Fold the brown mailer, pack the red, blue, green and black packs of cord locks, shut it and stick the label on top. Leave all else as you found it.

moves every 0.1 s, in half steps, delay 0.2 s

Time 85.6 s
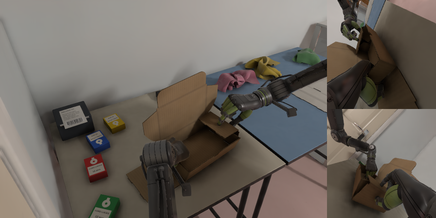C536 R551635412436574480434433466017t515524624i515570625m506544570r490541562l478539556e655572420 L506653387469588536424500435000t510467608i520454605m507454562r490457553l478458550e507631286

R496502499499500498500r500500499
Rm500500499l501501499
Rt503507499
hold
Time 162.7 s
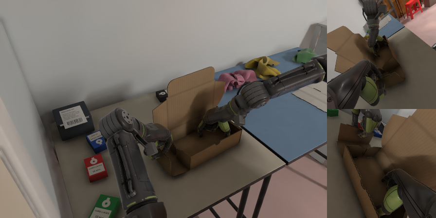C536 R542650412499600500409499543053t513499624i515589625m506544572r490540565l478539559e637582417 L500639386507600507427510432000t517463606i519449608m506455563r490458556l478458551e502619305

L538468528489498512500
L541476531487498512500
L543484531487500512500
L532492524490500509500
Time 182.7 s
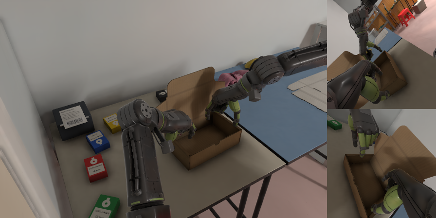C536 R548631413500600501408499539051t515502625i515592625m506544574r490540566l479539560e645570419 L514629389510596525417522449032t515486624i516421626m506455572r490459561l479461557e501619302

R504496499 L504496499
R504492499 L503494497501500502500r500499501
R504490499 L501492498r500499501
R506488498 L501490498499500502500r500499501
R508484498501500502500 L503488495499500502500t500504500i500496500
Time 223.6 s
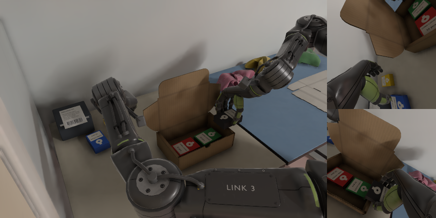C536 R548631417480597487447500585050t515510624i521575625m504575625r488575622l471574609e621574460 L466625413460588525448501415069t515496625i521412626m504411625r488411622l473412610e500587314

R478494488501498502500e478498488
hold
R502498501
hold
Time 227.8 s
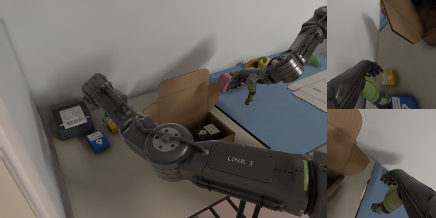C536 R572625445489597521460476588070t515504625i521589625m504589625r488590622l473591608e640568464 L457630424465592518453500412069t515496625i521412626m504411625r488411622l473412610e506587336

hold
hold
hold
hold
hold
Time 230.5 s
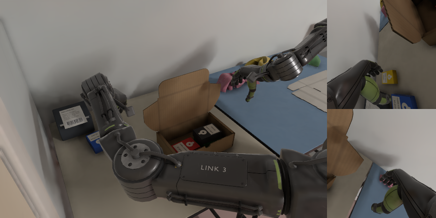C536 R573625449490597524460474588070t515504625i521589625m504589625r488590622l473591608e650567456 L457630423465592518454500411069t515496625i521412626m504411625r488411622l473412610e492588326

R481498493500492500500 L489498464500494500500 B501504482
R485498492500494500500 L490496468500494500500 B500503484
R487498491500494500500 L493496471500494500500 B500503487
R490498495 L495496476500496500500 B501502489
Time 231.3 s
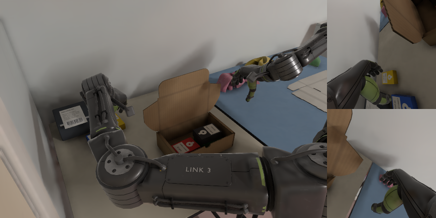C536 R573625449490597524461474588070t515504625i521589625m504589625r488590622l473591608e653567452 L457630423466592518454500411069t515496625i521412626m504411625r488411622l473412610e485588324

R504498499
hold
hold
hold
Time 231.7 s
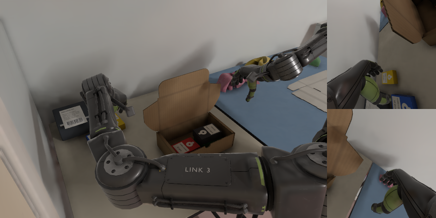C536 R573625449490597524461474588070t515504625i521589625m504589625r488590622l473591608e653567451 L457630423466592518454500411069t515496625i521412626m504411625r488411622l473412610e485588323

L498500494500504500500
L493502490501510502500
L486508481501516502500
L480510477502522501500
L477512474502526501500
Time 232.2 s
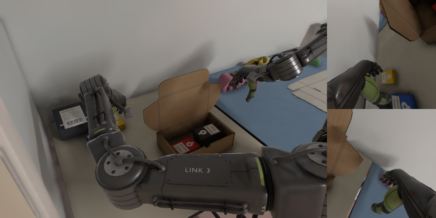C536 R573625449490597524461474588070t515504625i521589625m504589625r488590622l473591608e653567451 L456631422466592520451500413069t515496625i521412626m504411625r488411622l473412610e485589323

L477514474501528502500
L475514474499528502500
L475514474501526502500
L478512475501526502500
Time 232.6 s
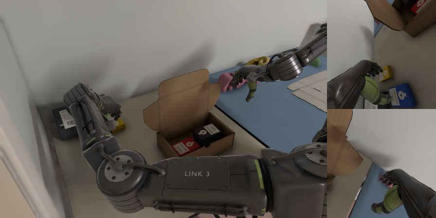C536 R573625449490597524461474588070t515504625i521589625m504589625r488590622l473591608e653567451 L451634417469591527436501423069t515496625i521412626m504411625r488411622l473412610e486591323

L480512477501524502500
L484508482501520502500
L490506486501514502500
hold
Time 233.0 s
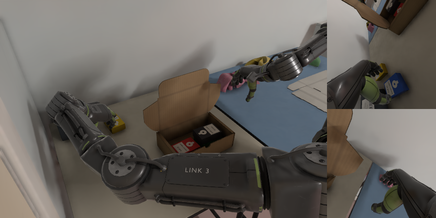C536 R573625449490597524461474588070t515504625i521589625m504589625r488590622l473591608e653567451 L446637412474591533422500437069t515496625i521412626m504411625r488411622l473412610e487592329

hold
hold
hold
hold
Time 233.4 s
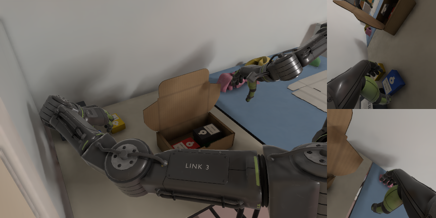C536 R573625449490597524461474588070t515504625i521589625m504589625r488590622l473591608e653567451 L444638411476591535418500442069t515496625i521412626m504411625r488411622l473412610e487592332

hold
L504496499
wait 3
L502510501
L502522501
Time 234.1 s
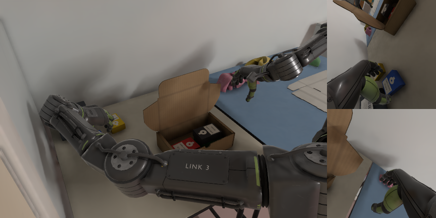C536 R573625449490597524461474588070t515504625i521589625m504589625r488590622l473591608e653567451 L444638411475591534419500442069t515496625i521412626m504411625r488411622l473412610e487592331

L500536500
L498540501
L502532501
L502518499
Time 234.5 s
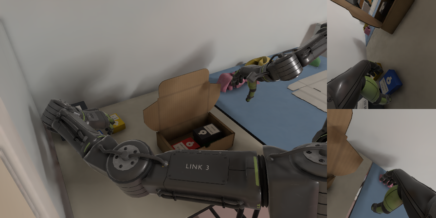C536 R573625449490597524461474588070t515504625i521589625m504589625r488590622l473591608e653567451 L444644411476591534419500442069t515496625i521412626m504411625r488411622l473412610e488595334

L502506499
L504500499
hold
Lt500496500i500502500m500505500r500505500l499502500
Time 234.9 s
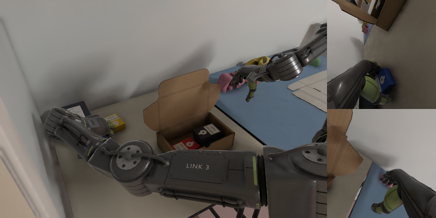C536 R573625449490597524461474588070t515504625i521589625m504589625r488590622l473591608e653567451 L444648411476591534419500442069t515496625i521412626m504411625r488411622l473412610e489596335

Ll499502500
Lt500496500m500505500r500505500l499501499
Lt500496500i500502500m500505500r500505500l499498498
Lt500496500m500505500r500505500
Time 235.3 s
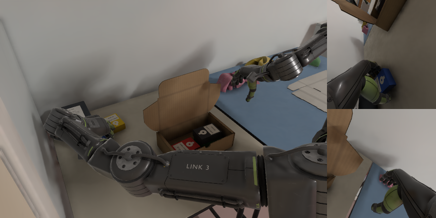C536 R573625449490597524461474588070t515504625i521589625m504589625r488590622l473591608e653567451 L444649411475591534419500442064t515493625i521413626m504415625r488415622l473416611e489596335

Lt500496500i500502500m500505500r500505500
Lt500496500i500503500m500505500r500505500l500503500
Lt500501500m500501500r500505500l500506500
Li500503500r499500500
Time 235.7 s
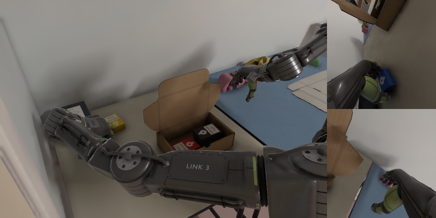C536 R573625449490597524461474588070t515504625i521589625m504589625r488590622l473591608e653567451 L444649411475591534419500442056t515489625i521415626m504420626r488420622l472415609e489596335

Li500503500r500499500l500504500
Li500504500l500505500
Li500505500l500505500
Li500506500l500505500
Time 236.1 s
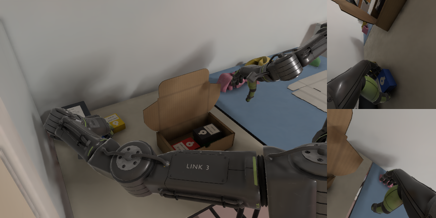C536 R573625449490597524461474588070t515504625i521589625m504589625r488590622l473591608e653567451 L444648411475591534419500442055t515490625i521419626m504421626r487422622l472421609e489596335

Li500506500l500505500
Lt500496499i500502499m500502499r500501500l500499500
Lt501489499i500503499m500503499l500498500
Lt501484499i500505499m500504499r500502500
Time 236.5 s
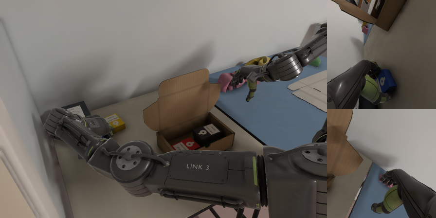C536 R573625449490597524461474588070t515504625i521589625m504589625r488590622l473591608e653567451 L444648411475591534419500442054t515491625i521424626m504421626r488422622l472428609e489596335

Lt501486499i499507499
Lt500486499i499509499m501505500l500501500
Lr500502499
hold
Lm500505499
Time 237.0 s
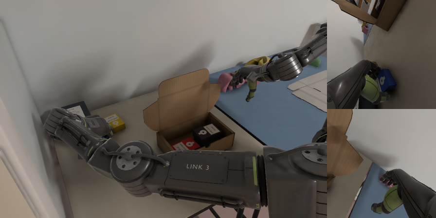C536 R573625449490597524461474588070t515504625i521589625m504589625r488590622l473591608e653567451 L444649411475591534419500442050t515488624i521423626m504423625r488423622l472426609e489596335

hold
L502494499
L502482499
L504466501
L508450506500496500500
L514444512499490498500e490476482
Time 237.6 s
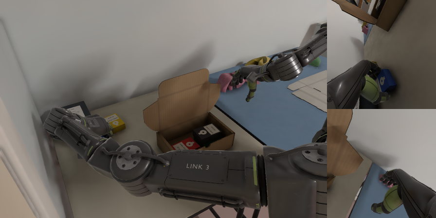C536 R573625449490597524461474588070t515504625i521589625m504589625r488590622l473591608e653567451 L444647411476591534419500442050t515488624i521423626m504423625r488423621l472427609e489596334

L523456526498480499500
L533476538497474497500
L539490546499470496500
L539494546499466496500
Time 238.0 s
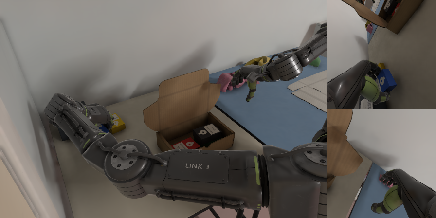C536 R573625449490597524461474588070t515504625i521589625m504589625r488590622l473591608e653567451 L447637415473591530425500434050t515488624i521423626m504423625r488423621l472427609e487592330

L539494546497466497500
L540492548496466495500
L540492548498468494500
L537494545499470496500
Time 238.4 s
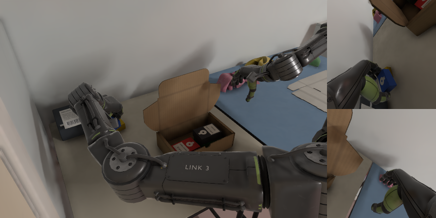C536 R573625449490597524461474588070t515504625i521589625m504589625r488590622l473591608e653567451 L454637424470593522441500419050t515488624i521423626m504423625r488423621l472427609e487592329

L531496534499476498500
L522494523499482498500e502486514
L512494511
hold
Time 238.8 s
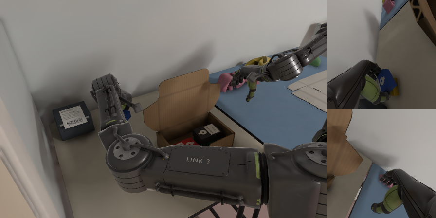C536 R573625449490597524461474588070t515504625i521589625m504589625r488590622l473591608e653567451 L461637433468594514459500409050t515488624i521423626m504423625r488423621l472427609e488590333

hold
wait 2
L502496499
R502492499e500494500 L502490499e501494504
R502480499e500482500 L502478499e501482504
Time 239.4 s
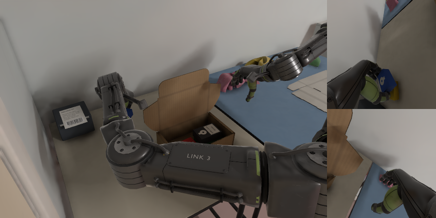C536 R573625449490597524461474588070t515504625i521589625m504589625r488590622l473591608e653567451 L462636434468594513463500407050t515488624i521423626m504423625r488423621l472427609e488589334

R502466499e500468500 L502464499e501468502
R502456499e500460500 L502454499e501462502
R502448499e502456499 L502446499e501456502
R502450499e502458499 L502450499e501458502
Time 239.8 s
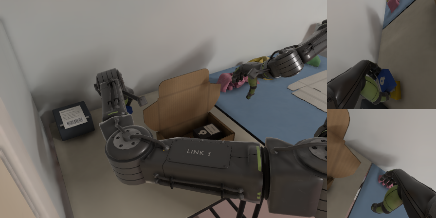C536 R573621449490597524461474588070t515504625i521589625m504589625r488590622l473591608e653563451 L462632434468594513463500407050t515488624i521423626m504423625r488423621l472427609e488585334

R504460499e500464500 L503458497e501464502
R501458498e500462500 L503460497e501462502
R501462498e498464501 L502462499t499486499i501508499r500500501e501464504
R502462499e498462501 L502460499e501464504
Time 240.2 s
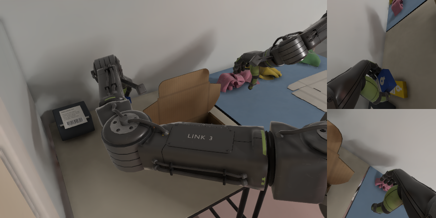C536 R573611449490597524461474588070t515504625i521589625m504589625r488590622l473591608e654554451 L462622434468594513463500407050t515488624i521423626m504423625r488423621l472427609e488576334

R502458499e500460500 L504458499e501460504
R502458499e500462500 L504458499e501460502
R504460499e500464500 L502458499i499508499m500505498r500502500e501462504
R504460499e500462500 L502458499e501462504
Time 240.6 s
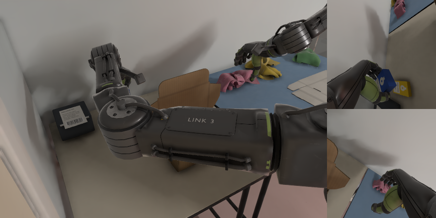C536 R573603449490597524461474588070t515504625i521589625m504589625r488590622l473591608e654545451 L462614434468594513463500407050t514488625i522424626m504423626r488423622l472427609e488568334

R502462499e498462501 L504460499e501464504
R501458498e498460501 L504456499e501460504
R501456498e498458501 L501454498e501458504
R502460499e498460501 L501458498e501458504
